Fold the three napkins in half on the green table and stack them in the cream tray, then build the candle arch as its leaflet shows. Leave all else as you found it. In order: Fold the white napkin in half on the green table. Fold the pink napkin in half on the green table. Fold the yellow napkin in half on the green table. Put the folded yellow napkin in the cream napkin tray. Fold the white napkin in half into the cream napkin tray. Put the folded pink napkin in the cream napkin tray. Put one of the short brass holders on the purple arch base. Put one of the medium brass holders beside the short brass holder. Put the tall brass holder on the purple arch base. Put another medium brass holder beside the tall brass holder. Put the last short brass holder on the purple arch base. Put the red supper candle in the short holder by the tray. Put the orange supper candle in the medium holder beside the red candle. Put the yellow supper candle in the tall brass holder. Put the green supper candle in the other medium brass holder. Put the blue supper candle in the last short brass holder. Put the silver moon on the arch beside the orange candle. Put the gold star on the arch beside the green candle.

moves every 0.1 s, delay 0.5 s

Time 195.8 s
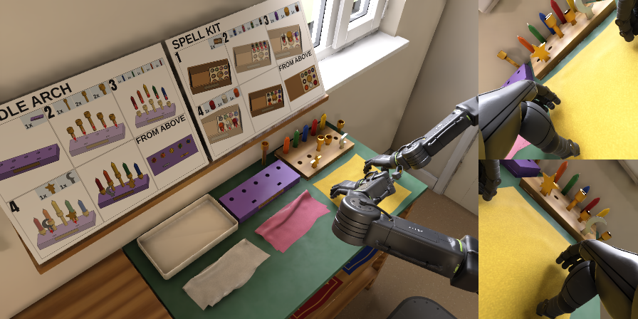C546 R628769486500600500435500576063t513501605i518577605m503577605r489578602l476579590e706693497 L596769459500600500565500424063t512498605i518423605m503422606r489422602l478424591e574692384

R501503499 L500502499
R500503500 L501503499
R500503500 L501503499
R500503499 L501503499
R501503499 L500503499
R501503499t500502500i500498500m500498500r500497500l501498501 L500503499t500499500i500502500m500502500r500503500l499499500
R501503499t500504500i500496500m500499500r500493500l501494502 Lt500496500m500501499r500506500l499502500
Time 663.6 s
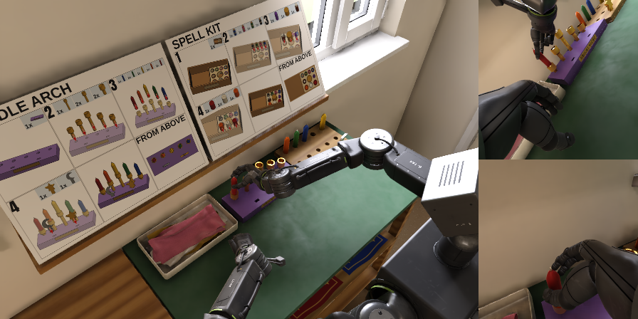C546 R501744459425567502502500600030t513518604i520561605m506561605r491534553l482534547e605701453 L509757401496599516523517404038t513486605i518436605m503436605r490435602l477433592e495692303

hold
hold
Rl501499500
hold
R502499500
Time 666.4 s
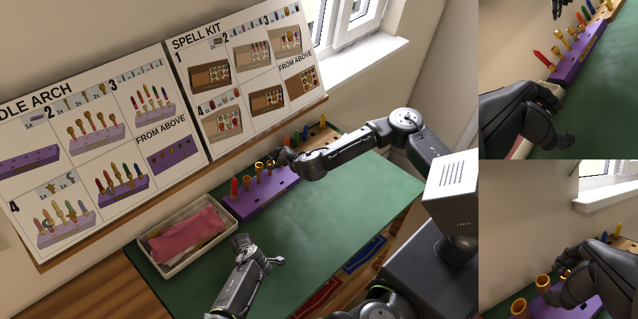C546 R530733472431571517525500597031t512517604i520562605m506561606r491534555l482533550e625689463 L509757401496599516523517404038t513486605i518436605m503436605r490435602l477433592e495692303

R520506529500516498500e495493497
R517506528500516499500e492492496
R516506527500516499500e491494496
R515506526500515499500e490496496
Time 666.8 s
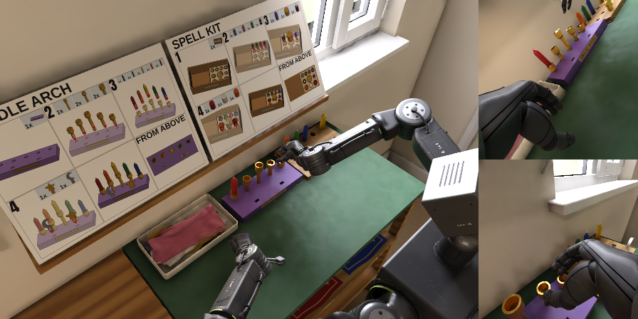C546 R541735482438573528541501591031t512517604i520562605m506561606r491534555l482533550e629681463 L509757401496599516523517404038t513486605i518436605m503436605r490435602l477433592e495692303

R514506525500515499500e491500497
R513507524499514500500e489502497
R511507523499513500500e489503497
R508509523499512500500i500499500
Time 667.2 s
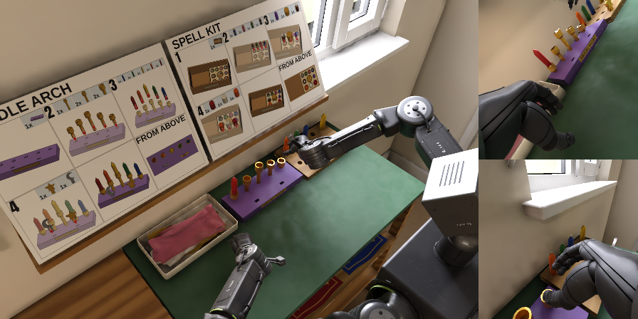C546 R547737491444574537555500584031t512517604i520562605m506561606r491534555l482533550e628679463 L509757401496599516523517404038t513486605i518436605m503436605r490435602l477433592e495692303

R505510522500512499500t500501500m500499499
R502514520500511499500t501504500i500498500m500497499
R500515518501510500500t500501500i500499500m500499500
R500512512501507501500
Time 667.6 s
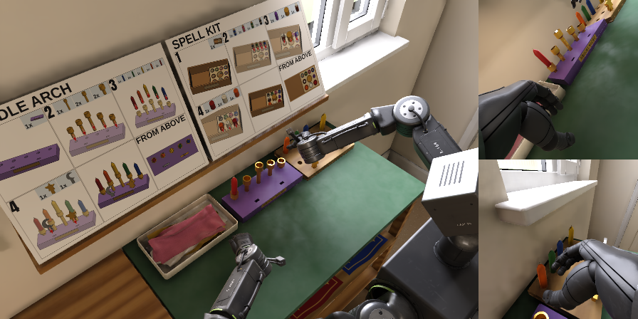C546 R552740501453575546570500572031t512517604i520562605m506561606r491534555l482533550e624678462 L509757401496599516523517404038t513486605i518436605m503436605r490435602l477433592e495692303

R501506507t500499500
hold
R501499500
R501499499500500500500
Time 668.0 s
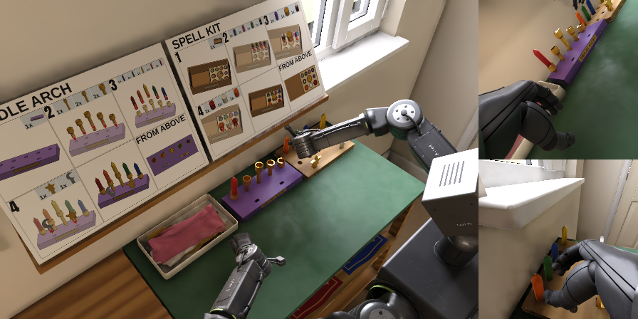C546 R554743508459576551578500563029t512519604i520560605m506560605r491534555l482533550e621681461 L509757401496599516523517404038t513486605i518436605m503436605r490435602l477433592e495692303

hold
R500500501
R499502502
R498505504
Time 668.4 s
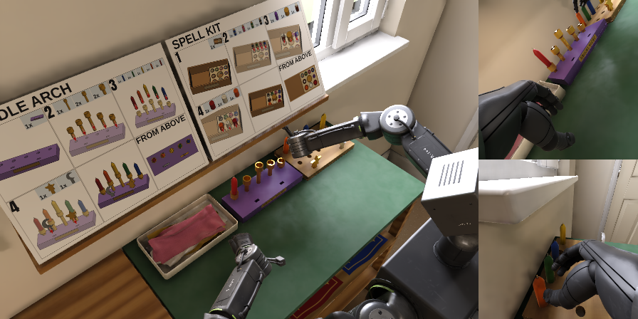C546 R553747512462575554582500558028t512519604i520560605m506560605r491534555l482533550e618685460 L509757401496599516523517404038t513486605i518436605m503436605r490435602l477433592e495692303

R498506505
R498507505
R497506505
R497506505500500500500
R497506505
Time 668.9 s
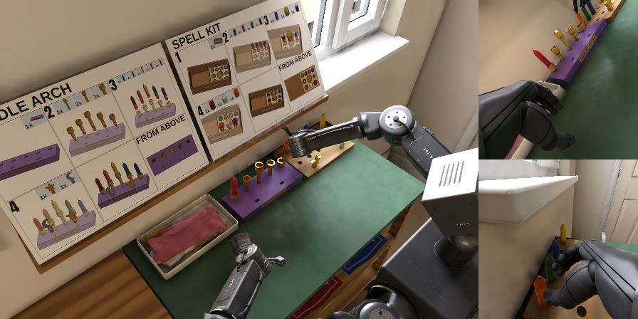C546 R553747512462575554582500558028t512519604i520560605m506560605r491534555l482533550e617686460 L509757401496599516523517404038t513486605i518436605m503436605r490435602l477433592e495692303

R497507505
R497506505500501500500
R497506505
R498506504
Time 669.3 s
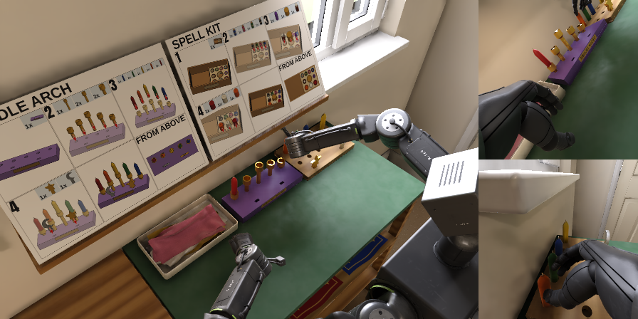C546 R552749514462575554582500558028t512519604i520560605m506560605r491534555l482533550e616688460 L509757401496599516523517404038t513486605i518436605m503436605r490435602l477433592e495692303

R498506504
hold
hold
hold
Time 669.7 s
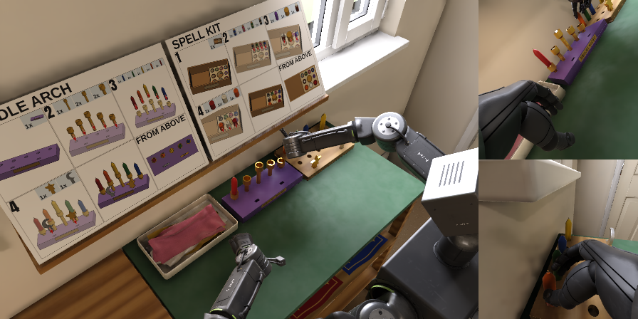C546 R550752516462575554582500557028t512519604i520560605m506560605r491534555l482533550e614690459 L509757401496599516523517404038t513486605i518436605m503436605r490435602l477433592e495692303

hold
Rt500501500i500499500m500499500
Rt501506499i500497499m500497499l501500499
Rt500501500i500499500m500499500l501500500
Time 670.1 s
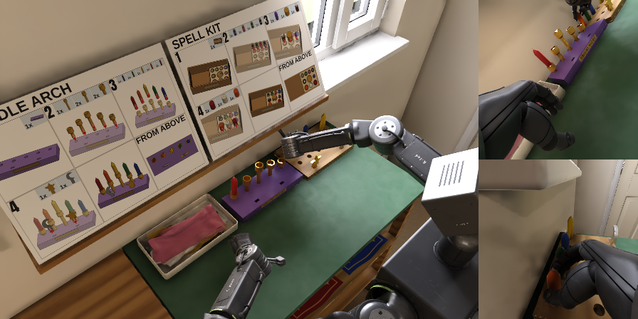C546 R549754517463575554582500557028t512519604i520560605m506560605r491534555l482533550e612693458 L509757401496599516523517404038t513486605i518436605m503436605r490435602l477433592e495692303

Rt500505499i500497500m500497499l500500499
Rt500499500i500500501m500499500l500500501
Rt500501500
Rt500505499i499497499m500497499r500500499l500500499
Rt500499501i500498500m500501501r500500501l500499500
Rt500503500i500496499m500498500r500500499l500500499
Rt501508498i500494499m499495499r500500498l500500498
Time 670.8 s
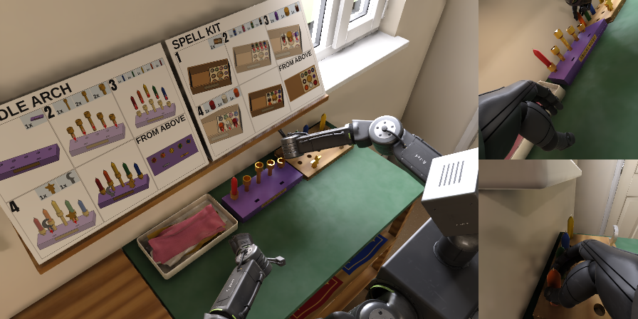C546 R549754517463575554582500557023t513522604i520558605m506558605r491534555l482533550e612693458 L509757401496599516523517404038t513486605i518436605m503436605r490435602l477433592e495692303

Rt500499500i500501500m500499500r500500501l501500500
Rr500500501
Rt500502500i500499500m500499500
Rt501509498i499495499m500496499r500500498l500500499
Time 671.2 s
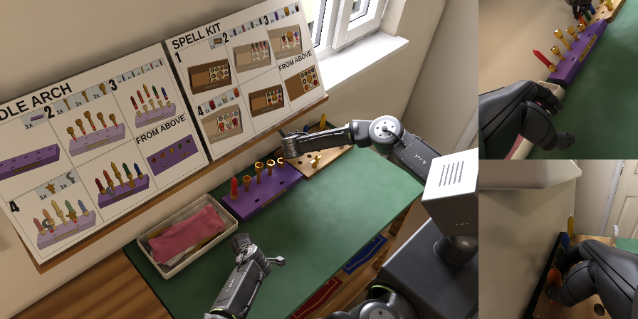C546 R549754517463575554582500557018t513524604i519556605m506556605r491534555l482533550e612693458 L509757401496599516523517404038t513486605i518436605m503436605r490435602l477433592e495692303

Rt501515496i499492498m499493497l500500498
Rt501513496i499494498r500500497
Ri499494498m500493497l501500498
Rm500494498r500500498l501501498
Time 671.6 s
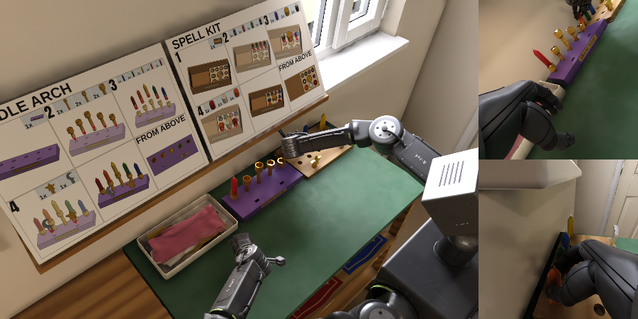C546 R549754517463575554582500557018t513524604i520555605m505555605r492534555l482533549e612693458 L509757401496599516523517404038t513486605i518436605m503436605r490435602l477433592e495692303

Rr500500498
Rr500500498l500500498
hold
Rr500500498l500500498
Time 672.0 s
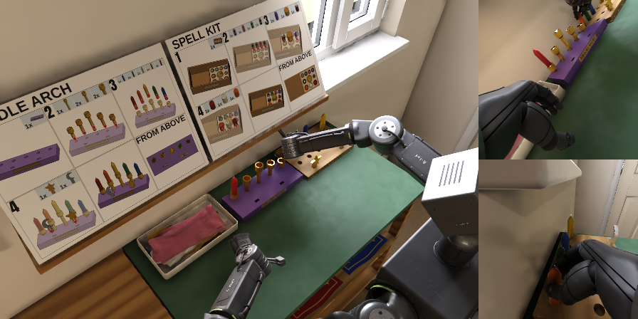C546 R549754517463575554582500557014t513527604i520553605m505554604r492534553l482533548e612693458 L509757401496599516523517404038t513486605i518436605m503436605r490435602l477433592e495692303

hold
hold
Rt500512496r500501499l500501499
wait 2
R501495499
R501492499r500501499l500501499
R501489500e499491498
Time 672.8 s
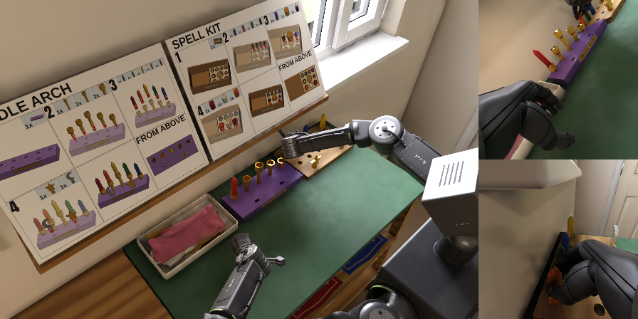C546 R549754517463575554582500557014t513527604i519553605m505554605r492534549l482533544e612693458 L509757401496599516523517404038t513486605i518436605m503436605r490435602l477433592e495692303

R502488500e498492499
R502487500
R502487498500499500500
R506487493500497500500
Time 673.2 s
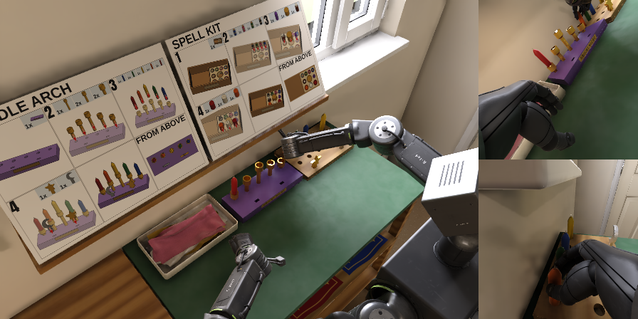C546 R549753517463575554582500557014t512527604i519553605m505554605r492535548l482534543e612692458 L509757401496599516523517404038t513486605i518436605m503436605r490435602l477433592e495692303

R510487486500494500500
R514487481499492500500
R514486478500491500500
R512486476500489500500
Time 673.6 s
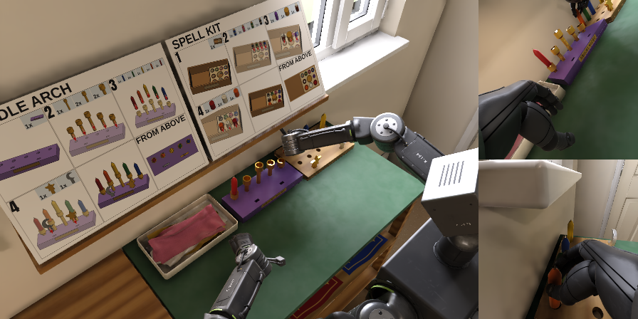C546 R549750517463575554582500557014t512527604i519553605m505554605r492535547l482535542e612690458 L509757401496599516523517404038t513486605i518436605m503436605r490435602l477433592e495692303

R509486475500488500500
R504486473499487500500e519483503
R500486471499486500500e515483501
R497486469499484500500e513484500
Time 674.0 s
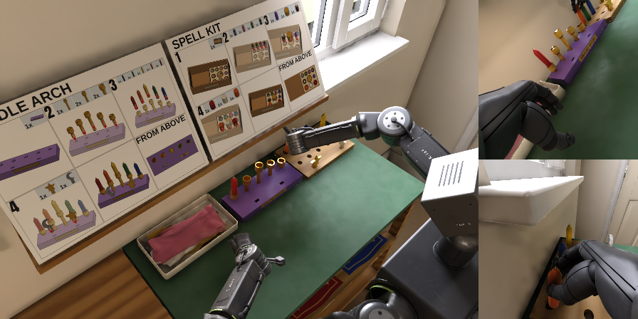C546 R551746514460575552579500561014t512527604i519553605m505554605r492535547l482535542e618685460 L509757401496599516523517404038t513486605i518436605m503436605r490435602l477433592e495692303

R495486468500484500500
R491486468500484500500
R487487468500484500500
R482488469500485500500e497491496
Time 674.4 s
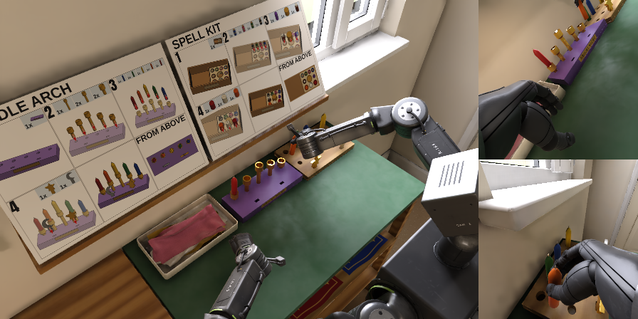C546 R554741505453575546570500571014t512527604i519553605m505554605r492535547l482535542e626679462 L509757401496599516523517404038t513486605i518436605m503436605r490435602l477433592e495692303

R478489469500486500500e492492495
R475490470499486500500e488493494
R474490470499487500500e487494494
R474490471500487500500e486495494
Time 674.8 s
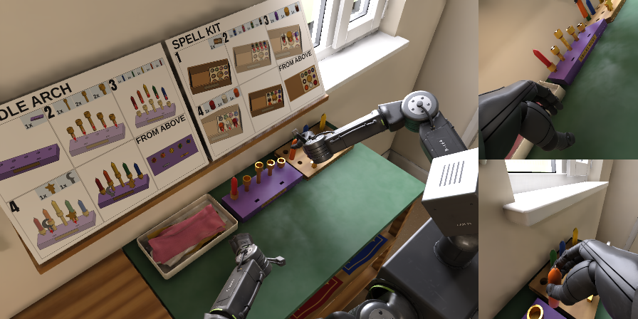C546 R552737495446575537556500583014t512527604i519553605m505554605r492535547l482535542e630674462 L509757401496599516523517404038t513486605i518436605m503436605r490435602l477433592e495692303

R474490471500487500500e485496494
R474492474500488500500e484499494
R472494476500489501500e482500493
R472496479500491501500e480501492
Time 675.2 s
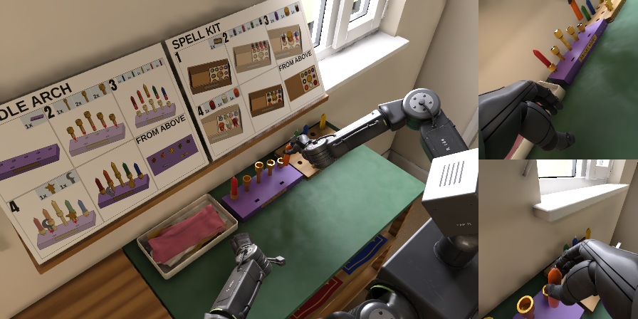C546 R544733483440576526540500592014t512527604i519553605m505554605r492535547l482535542e628670460 L509757401496599516523517404038t513486605i518436605m503436605r490435602l477433592e495692303

R471497480500492501500e478502491
R472498484500492500500e479502491
R473498487500493500500
R474499493501495500500
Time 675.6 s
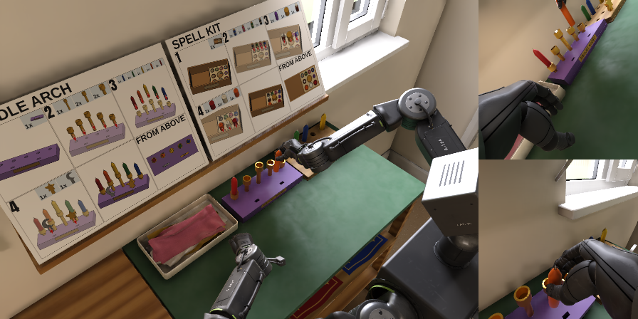C546 R534730474437576517527500596014t512527604i519553605m505554605r492535547l482535542e622669458 L509757401496599516523517404038t513486605i518436605m503436605r490435602l477433592e495692303

R474499498502497500500
R474499503503498499500e480514493
R475499506504498499500e482518495
R483499505e489516498
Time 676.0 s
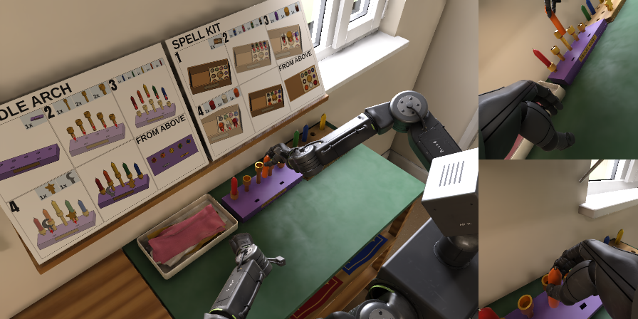C546 R524729467436576511517500598014t512527604i519553605m505554605r492535547l482535542e615670455 L509757401496599516523517404038t513486605i518436605m503436605r490435602l477433592e495692303

Re493510499
hold
hold
hold
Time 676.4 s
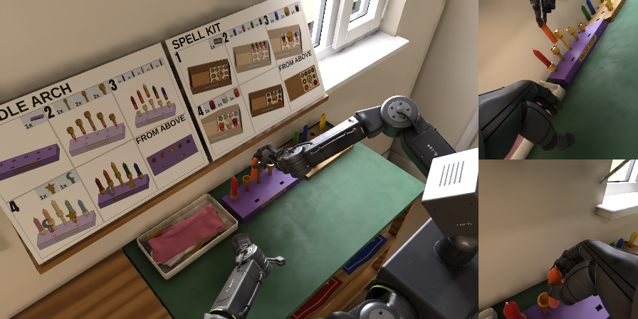C546 R516729466436576510514498599014t512527604i519553605m505554605r492535547l482535542e610672453 L509757401496599516523517404038t513486605i518436605m503436605r490435602l477433592e495692303

hold
hold
R501500500499500499500
R501501500
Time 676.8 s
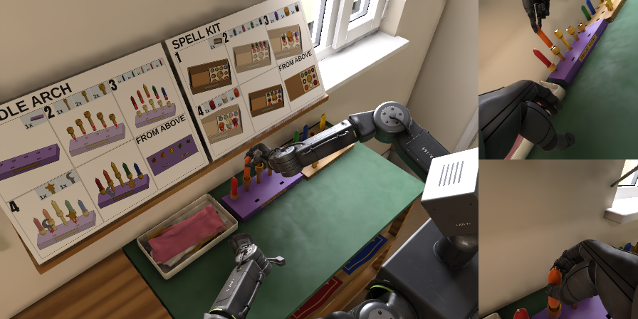C546 R511729468437576511512496599014t512527604i519553605m505554605r492535547l482535542e607675452 L509757401496599516523517404038t513486605i518436605m503436605r490435602l477433592e495692303

R500502500499500498500
R500502500499500498500
R500502500499500498500
R500502499
R501503499500500499500
R501504500
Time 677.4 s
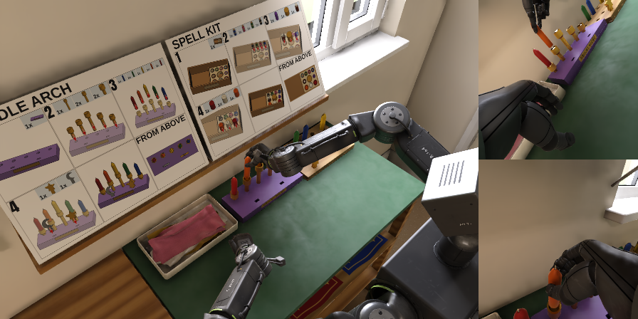C546 R511730468437577511512496599014t512527604i519553605m505554605r492535547l482535542e607676452 L509757401496599516523517404038t513486605i518436605m503436605r490435602l477433592e495692303

R502504500
R502504500
R502504500
R502504500
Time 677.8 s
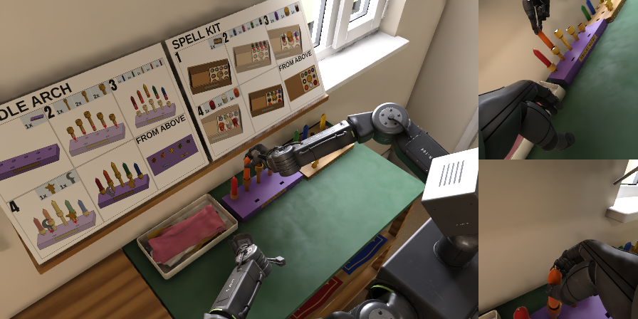C546 R511731468439579510512497599014t512527604i519553605m505554605r492535547l482535542e606676452 L509757401496599516523517404038t513486605i518436605m503436605r490435602l477433592e495692303

R501504500
R501504500
R501504500
R502504500
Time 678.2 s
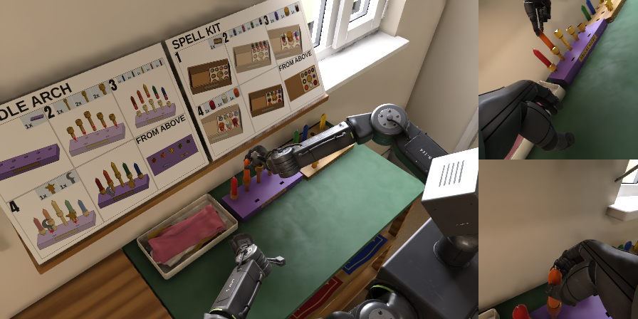C546 R511733468439579510512497599014t512527604i519553605m505554605r492535547l482535542e606677452 L509757401496599516523517404038t513486605i518436605m503436605r490435602l477433592e495692303

R502504499
R502504499e500508502
R502504500e500511503
R502504500e500512503
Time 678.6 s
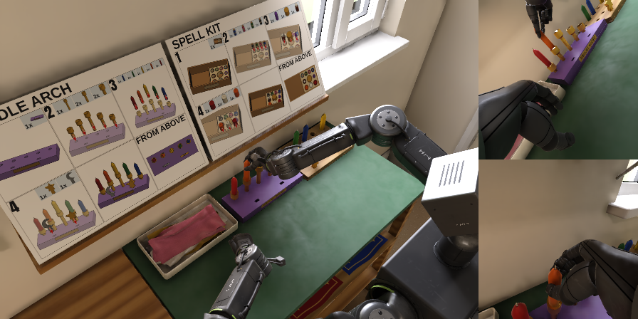C546 R511734468439579510512497599014t512527604i519553605m505554605r492535547l482535542e605678452 L509757401496599516523517404038t513486605i518436605m503436605r490435602l477433592e495692303

R501504500
R501504500
R501504500
R502504500
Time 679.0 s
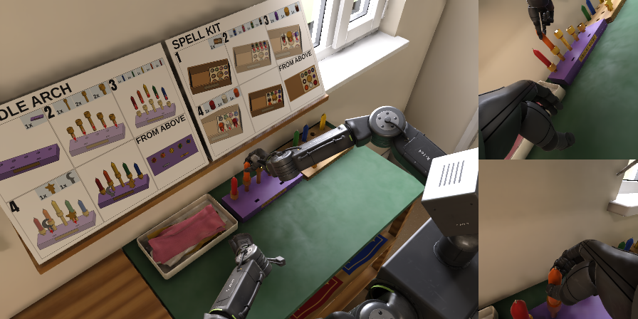C546 R511736468439579510512497599014t512527604i519553605m505554605r492535547l482535542e606680452 L509757401496599516523517404038t513486605i518436605m503436605r490435602l477433592e495692303

R501499500
hold
hold
hold
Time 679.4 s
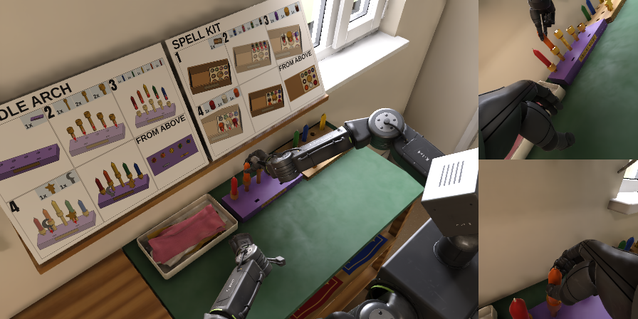C546 R511737468439579510512497599014t513527604i519553605m505554605r492535547l482535542e606682453 L509757401496599516523517404038t513486605i518436605m503436605r490435602l477433592e495692303

hold
hold
Rt500508498i500496499m500496499r500501500
Rt500502500i500499500m500499500r500501500
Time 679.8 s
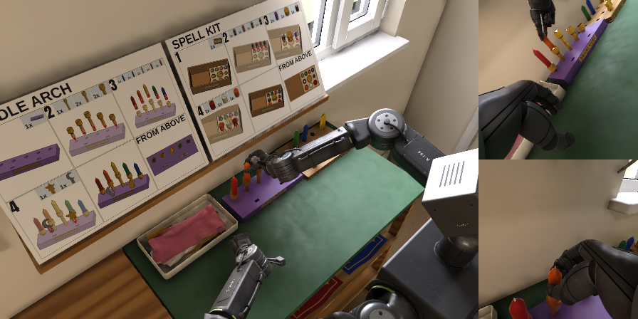C546 R511737468439579510512497599014t513527604i519553605m505554605r492535547l482535542e606682453 L509757401496599516523517404038t513486605i518436605m503436605r490435602l477433592e495692303

Rt500499500i500501500m500501500r500499500
Rt500499500i500502500m500502500r500499500
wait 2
Rt500497500i500503500m500503500
hold
Rt500497500r500500501l500500501
Rt500497500i500501500m500501500r500500503l501498502
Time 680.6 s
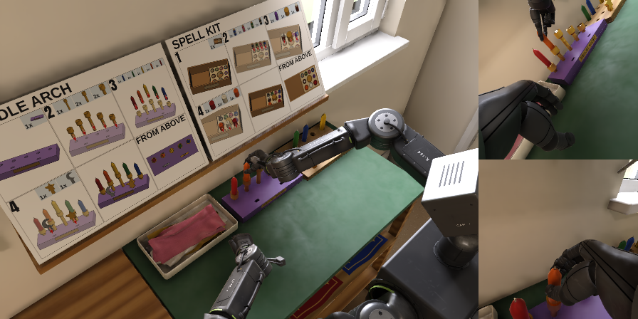C546 R511737468439579510512497599018t513525604i520555605m505556605r492535547l482535542e606682453 L509757401496599516523517404038t513486605i518436605m503436605r490435602l477433592e495692303

Rt500495500i500503500m500503500r500499503l500499503
Rr500499505l500499505
Ri500503500l500499504
Rr500500504l500500503
R502499500m500501500l501499502
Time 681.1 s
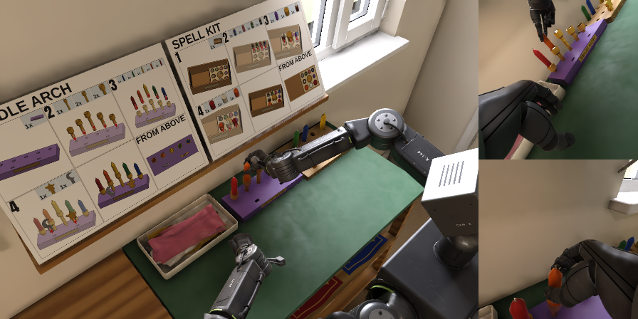C546 R511737468439579510512497599024t512522604i520558605m505559605r492535548l482535543e606682453 L509757401496599516523517404038t513486605i518436605m503436605r490435602l477433592e495692303

R503498499t500499500
R504497499l500500501
hold
hold
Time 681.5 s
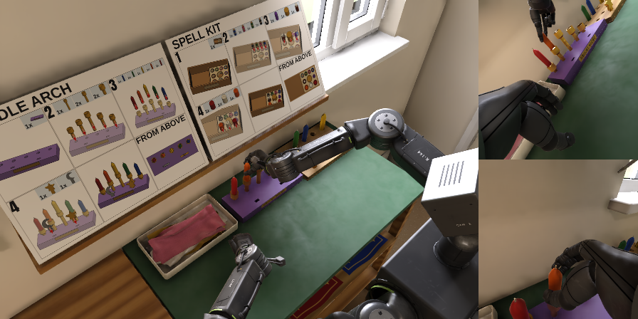C546 R511737468439579510512497599030t512518604i520561605m505561605r492534553l482533548e606682453 L509757401496599516523517404038t513486605i518436605m503436605r490435602l477433592e495692303

hold
R504495500
R508490500
R511486499
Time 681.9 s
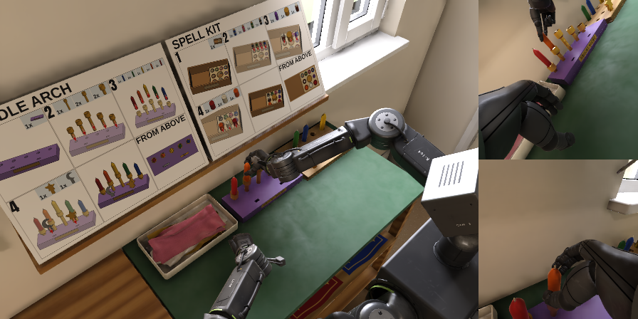C546 R511737467439579510512497599032t512517604i520562605m505562605r492534555l482533550e606682453 L509757401496599516523517404038t513486605i518436605m503436605r490435602l477433592e495692303

R512485498
R511485498
R512487499i500501500
R517492502499499501500i500500501
R523498504499499502500i500501500e521495510
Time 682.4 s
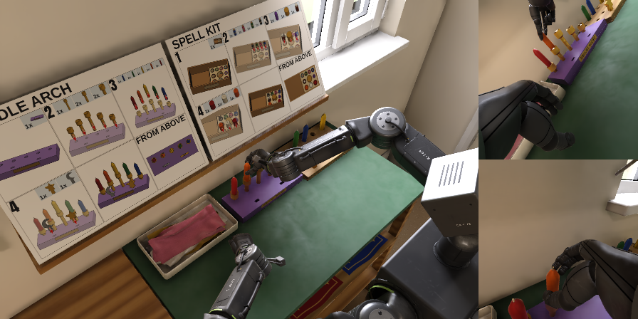C546 R512735468439579510512497599032t512517604i520562605m505562605r492534555l482533550e608680454 L509757401496599516523517404038t513486605i518436605m503436605r490435602l477433592e495692303

R528502507499499503500t501504500i500498500m500498500
R530503508499499504500t500501501i500499500m500499500
R531503509498499504500t500503500i500497500m500498500
R531503509498498504500t500499500i501500500m500501500
